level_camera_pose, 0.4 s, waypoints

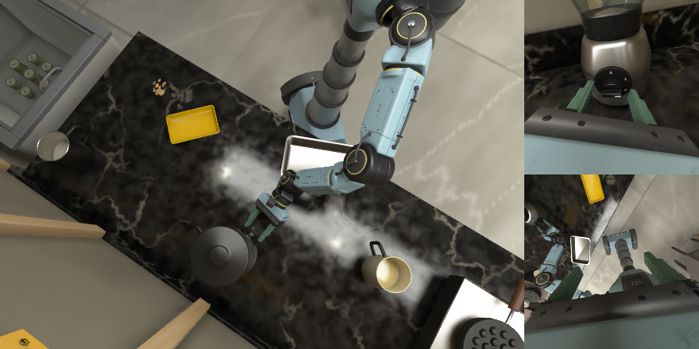R -7 497 585, 0 100 0, -21 0 98, 110. L -35 1109 48, -60 34 -72, -64 33 70, 61. Camera 1199, -1 98 21, 100 1 0
R498624396500600500479500598110 L491777262440534428436533570061

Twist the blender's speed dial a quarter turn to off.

L491778261440535428436533570061
